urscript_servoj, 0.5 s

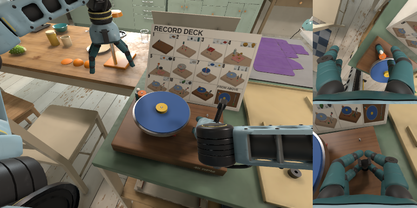R joints 105 15 -109 121 -130 82 22, 461 14 80, 71 4 -70, 4 -100 -1, 1, tips 19 -10 129, 19 7 128, -19 13 130, -19 -13 130. L joints 128 65 -111 90 -75 104 -21, 468 381 211, 0 0 -100, 71 -71 0, 112, tips 19 66 131, 19 -66 131, -19 -66 131, -19 66 131. Torso joints 648. Base. Camera 124 38 490, 62 31 -72, 45 -89 0
servoj([1.8400, 0.2589, -1.9111, 2.1036, -2.2675, 1.4282, 0.3836]) # right
rq_move(253) # right
set_thumb([0.019, -0.010, 0.129]) # right
set_index([0.019, 0.007, 0.128]) # right
set_middle([-0.019, 0.013, 0.130]) # right
set_ring([-0.019, -0.013, 0.130]) # right
servoj([2.2307, 1.1321, -1.9399, 1.5690, -1.3028, 1.8081, -0.3709]) # left
rq_move(0) # left
set_thumb([0.019, 0.066, 0.131]) # left
set_index([0.019, -0.066, 0.131]) # left
set_middle([-0.019, -0.066, 0.131]) # left
set_ring([-0.019, 0.066, 0.131]) # left
set_torso([0.648])
set_base([0.000, 0.000, 0.0000])

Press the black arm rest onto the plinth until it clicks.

servoj([1.8371, 0.2508, -1.9434, 2.0982, -2.2882, 1.4026, 0.3982]) # right
rq_move(255) # right
set_thumb([0.019, -0.001, 0.125]) # right
set_index([0.019, -0.007, 0.121]) # right
set_middle([-0.019, -0.007, 0.121]) # right
set_ring([-0.019, 0.007, 0.121]) # right
servoj([2.2266, 1.1262, -1.9410, 1.5600, -1.3024, 1.8058, -0.3750]) # left
set_index([0.019, -0.067, 0.131]) # left
set_middle([-0.019, -0.065, 0.131]) # left
set_base([0.000, 0.000, -0.0002])
